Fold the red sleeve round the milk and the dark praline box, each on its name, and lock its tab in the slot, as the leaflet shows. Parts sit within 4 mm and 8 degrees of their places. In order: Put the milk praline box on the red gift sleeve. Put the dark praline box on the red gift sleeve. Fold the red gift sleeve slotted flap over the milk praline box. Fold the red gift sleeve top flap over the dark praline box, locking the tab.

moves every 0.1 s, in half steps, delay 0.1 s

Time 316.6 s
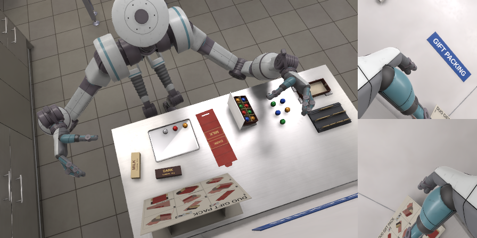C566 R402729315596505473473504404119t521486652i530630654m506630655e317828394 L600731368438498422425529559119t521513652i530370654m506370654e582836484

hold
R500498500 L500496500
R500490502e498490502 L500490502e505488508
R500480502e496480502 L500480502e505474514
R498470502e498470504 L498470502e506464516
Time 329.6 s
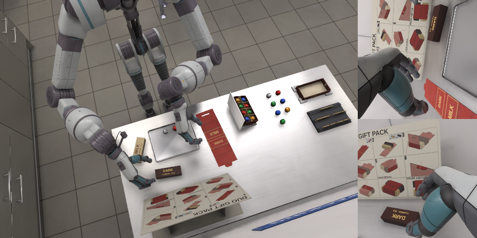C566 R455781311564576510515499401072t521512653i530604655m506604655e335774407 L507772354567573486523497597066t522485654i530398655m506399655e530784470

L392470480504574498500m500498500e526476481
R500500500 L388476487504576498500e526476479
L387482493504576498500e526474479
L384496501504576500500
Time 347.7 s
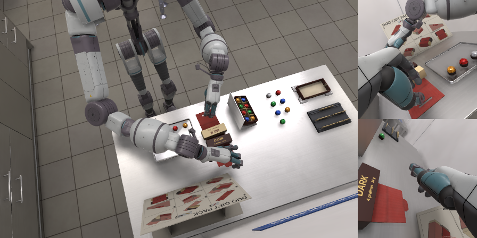C566 R540794320524595480596474492000t584619597i533601630m506606637e399758375 L523791390480592467495533594020t521462653i530422654m506422654e526796536

R500504500 L500502500
R504522504 L500512500
R507544509500498500500 L500522500
R505554510 L500528500
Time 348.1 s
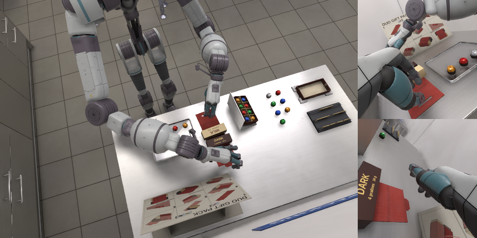C566 R541797321524595480596474492000t583618598i533601630m506606637e399758376 L523792390480592467495533594020t521462653i530422654m506422654e526796536

R501548506 L500524498
R500538504 L500520498
R498528504 L500516500
R498516504 L500512500
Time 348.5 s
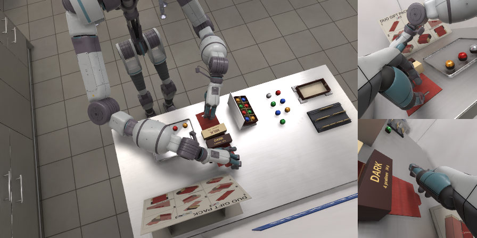C566 R541806322524595480596474493000t583618598i533601630m506606637e400761379 L523797390480592467495533594020t521462653i530422654m506422654e524797537

R498510504 L500510500
R498508504 L500512500e488506503
R499504506 Lt500502501e488506503
R497502506
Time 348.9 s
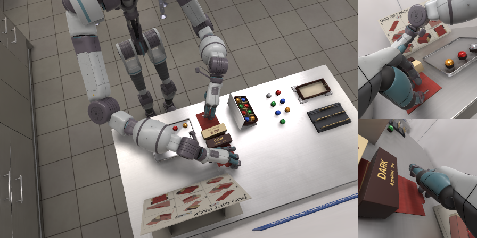C566 R541808324524595480596474493000t583618598i533601630m506606637e400763380 L523798390480592467495533594017t522459652i530422654m506422654e524797538

R497498506 Lt500505501
hold
Lt499505501
L500510496t499506501
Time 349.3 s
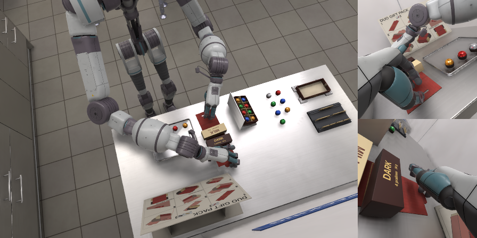C566 R540808325524595480596474493000t583618598i533601630m506606637e398764380 L523798390480592467495532594017t522460652i530422654m506422654e523797538

Lt499506502
Lt499507502
hold
R502500498 Lt499507502
R504500496 Lt499508502
hold
R502500498
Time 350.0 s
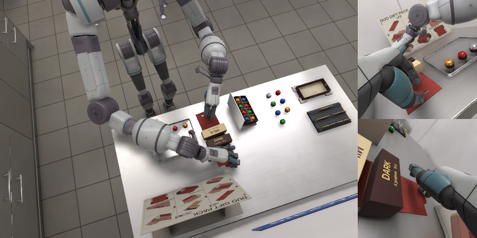C566 R540808325524595480596474493000t583618598i533601630m506606637e398763380 L523798390480592467495533594018t522460653i530422654m506422654e523797538

Lt499509501
hold
R501500494
R505500485 Lt499509502
R507500485 Lt499510502
